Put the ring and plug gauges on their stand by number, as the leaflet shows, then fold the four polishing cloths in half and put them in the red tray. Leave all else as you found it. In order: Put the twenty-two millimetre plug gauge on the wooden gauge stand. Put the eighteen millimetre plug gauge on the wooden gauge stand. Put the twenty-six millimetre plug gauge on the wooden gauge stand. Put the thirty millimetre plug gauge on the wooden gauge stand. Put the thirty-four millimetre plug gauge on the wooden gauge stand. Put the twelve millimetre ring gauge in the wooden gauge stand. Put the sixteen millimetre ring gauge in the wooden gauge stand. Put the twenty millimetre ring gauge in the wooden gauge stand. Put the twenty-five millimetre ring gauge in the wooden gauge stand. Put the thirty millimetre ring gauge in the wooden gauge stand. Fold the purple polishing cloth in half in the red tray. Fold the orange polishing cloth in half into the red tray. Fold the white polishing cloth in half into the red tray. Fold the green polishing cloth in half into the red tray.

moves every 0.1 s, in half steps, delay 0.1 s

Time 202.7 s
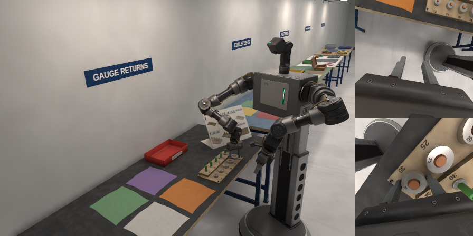C520 R591739676500600500406500465064e542644706 L596692557474594521563500578043e661596516

R500478500e493480486
R500460500
R497446499
R492434493
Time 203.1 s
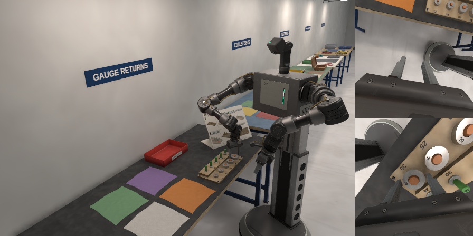C520 R591733676500600500406500465064e540641704 L596692557474594521563500578043e661596516

R485430483501500502496
R470440466
R456452452502498499495
R447460443
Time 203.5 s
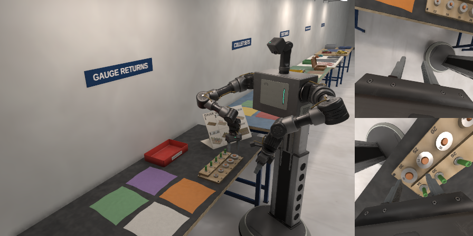C520 R586720671499600500406499465056e537629699 L596692557474594521563500578043e661596516

R444460441500498500497
R444462441500498500500e493444486
R445462443500498500497e496450487
R447464443500498500500e499460485
